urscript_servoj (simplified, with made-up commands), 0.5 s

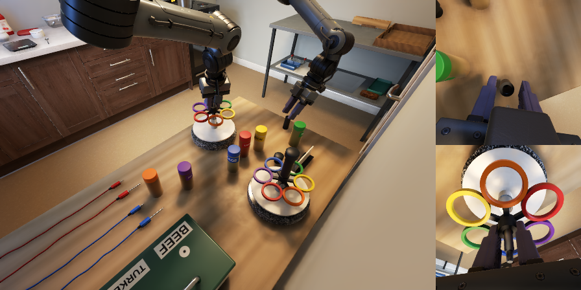R joints 72 8 -109 99 -63 -5 28, 269 48 150, -27 15 -95, -48 -88 0, 25. L joints 54 40 -79 57 -72 8 -19, 462 296 79, -21 -36 -91, -87 50 0, 36. Torso joints 728. Base. Camera 738 -401 579, -50 50 -70, 71 70 -1
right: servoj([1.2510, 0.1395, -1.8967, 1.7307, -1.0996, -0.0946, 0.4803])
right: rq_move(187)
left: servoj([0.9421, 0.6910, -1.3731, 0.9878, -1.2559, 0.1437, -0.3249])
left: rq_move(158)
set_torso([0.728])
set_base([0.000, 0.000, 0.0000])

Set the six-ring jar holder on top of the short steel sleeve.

right: servoj([1.2007, 0.1271, -1.9334, 1.6552, -1.0528, -0.1172, 0.4167])
right: rq_move(255)
left: servoj([0.9245, 0.6385, -1.3987, 0.8875, -1.2198, 0.1637, -0.3726])
set_base([0.000, 0.000, -0.0001])
